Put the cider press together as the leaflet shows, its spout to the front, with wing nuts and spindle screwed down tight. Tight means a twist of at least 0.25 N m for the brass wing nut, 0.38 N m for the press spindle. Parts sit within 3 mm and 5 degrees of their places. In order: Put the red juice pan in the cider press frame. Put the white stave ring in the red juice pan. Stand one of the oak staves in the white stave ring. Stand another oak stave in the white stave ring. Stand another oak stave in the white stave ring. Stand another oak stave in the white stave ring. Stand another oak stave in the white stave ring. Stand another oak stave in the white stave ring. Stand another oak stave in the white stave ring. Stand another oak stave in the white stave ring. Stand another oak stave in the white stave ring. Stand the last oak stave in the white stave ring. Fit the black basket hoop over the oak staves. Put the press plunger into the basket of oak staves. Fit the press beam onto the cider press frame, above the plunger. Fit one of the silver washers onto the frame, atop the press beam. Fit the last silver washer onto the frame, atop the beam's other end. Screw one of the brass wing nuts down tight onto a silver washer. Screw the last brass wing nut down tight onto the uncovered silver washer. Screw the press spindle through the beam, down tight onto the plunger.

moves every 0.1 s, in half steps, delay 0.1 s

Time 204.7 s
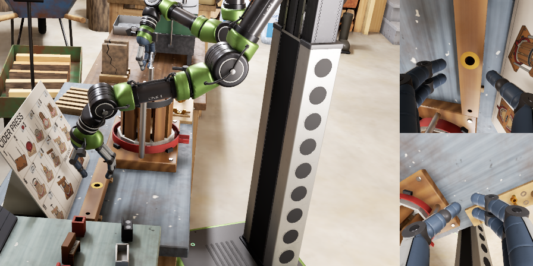C526 R466676737500600500537500593014t500484645i512515647m488515647e544630706 L447706583521597508402521506056t500537645i512464647m488464647e532620598

L503514497
hold
hold
hold
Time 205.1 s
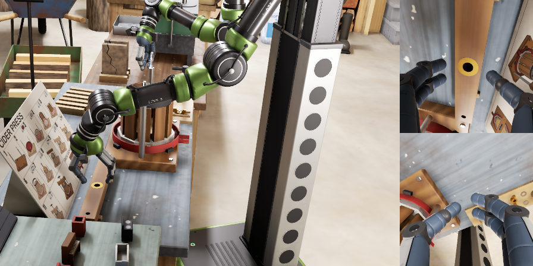C526 R465676737500600500537500593014t500484645i512515647m488515647e544630706 L447708582521597509402520502056t500537645i512464647m488464647e532620598

hold
L503504500
L504510498
L506520500500498500500
L506528500
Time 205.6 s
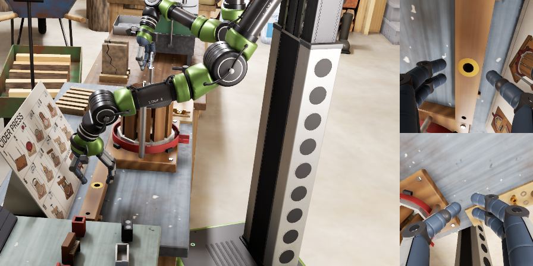C526 R466676737500600500537500593014t500484645i512515647m488515647e544630706 L448709582521597509402521503056t500537645i512464647m488464647e531620598

L506534500
L503534500
L503528500
L500520500
